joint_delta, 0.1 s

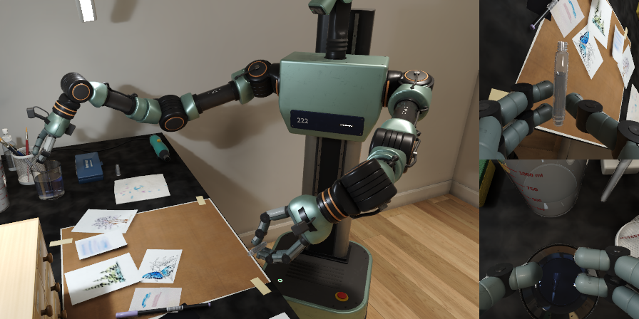R joints 49 54 62 27 -86 106, 585 -729 117, 41 -40 -82, -69 -72 0, 25, tips 0 -22 130, 12 20 131, -12 20 130. L joints 71 -7 34 45 -89 88, 721 -13 105, 11 -75 -65, -30 -65 69, 8, tips 0 13 146, 12 -12 147, -12 -12 147. Torso joints 471. Camera 1315 173 568, -85 -33 -41, -37 93 0

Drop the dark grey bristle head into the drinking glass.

R499502500502500500499t500500501i500500500m500500500 L500500500500500500492t500497499i500503499m500504499
